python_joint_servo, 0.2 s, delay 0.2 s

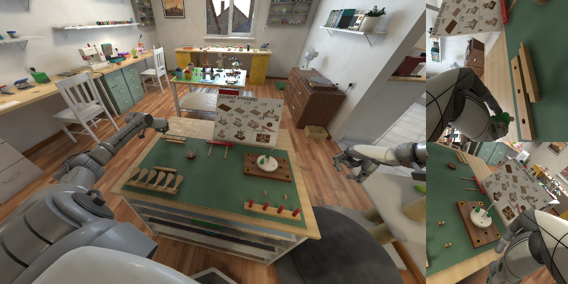R joints 78 79 -79 123 87 -41 11, 602 -221 242, 0 0 -100, 60 80 0, 6, tips 17 35 123, 18 67 124, 7 47 80, -11 44 71. L joints 14 60 -3 77 74 -46 -67, 654 689 76, 41 40 -82, -72 69 -2, 5, tips 16 -34 134, 17 -63 136, 7 -48 72, -11 -44 63. Torso joints 721. Base. Camera 130 41 648, 66 35 -66, 47 -88 0
right.servo_j([1.364, 1.372, -1.385, 2.142, 1.517, -0.723, 0.188])
right.gripper.move(0.006)
right.move_thumb(0.017, 0.035, 0.123)
right.move_index(0.018, 0.067, 0.124)
right.move_middle(0.007, 0.047, 0.080)
right.move_ring(-0.011, 0.044, 0.071)
left.servo_j([0.251, 1.054, -0.047, 1.340, 1.284, -0.800, -1.165])
left.gripper.move(0.005)
left.move_thumb(0.016, -0.034, 0.134)
left.move_index(0.017, -0.063, 0.136)
left.move_middle(0.007, -0.048, 0.072)
left.move_ring(-0.011, -0.044, 0.063)
torso.move(0.721)
base.move(0.000, 0.000, 0.000)

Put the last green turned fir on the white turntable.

right.servo_j([1.364, 1.371, -1.385, 2.141, 1.517, -0.723, 0.187])
right.move_index(0.018, 0.066, 0.124)
left.servo_j([0.128, 1.111, -0.001, 1.668, 1.200, -0.851, -0.934])
left.gripper.move(0.000)
left.move_thumb(0.016, -0.044, 0.131)
left.move_index(0.018, -0.054, 0.133)
left.move_middle(0.007, -0.048, 0.070)
left.move_ring(-0.011, -0.045, 0.062)
